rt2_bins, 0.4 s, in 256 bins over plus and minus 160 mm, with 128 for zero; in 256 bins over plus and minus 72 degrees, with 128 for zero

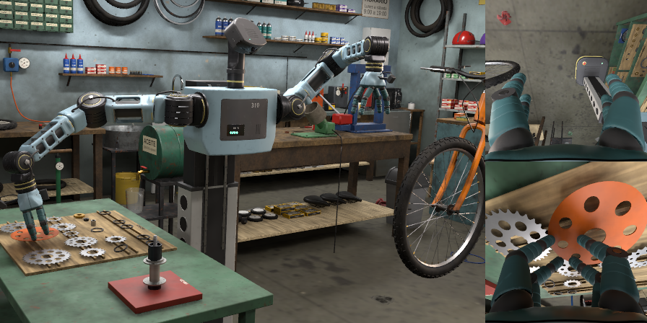R 33 -678 64, 6 24 -97, -97 26 0, 31, tips 19 -23 131, 19 23 131, -19 12 128, -19 -12 128. L 352 367 445, 0 0 -100, 0 -100 0, 112, tips 19 66 131, 19 -66 131, -19 -66 131, -19 66 131. Base. Camera 1720 -1132 595, -81 57 -17, 57 82 4

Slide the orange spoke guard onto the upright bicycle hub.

0 163 145 141 130 128 126 219 128 129 128 128 127 128 128 127 128 128 129 128 128 128 128 128 128 128 0 128 128 128 128 128 128 128 128 128 128 128 128 128 128 128
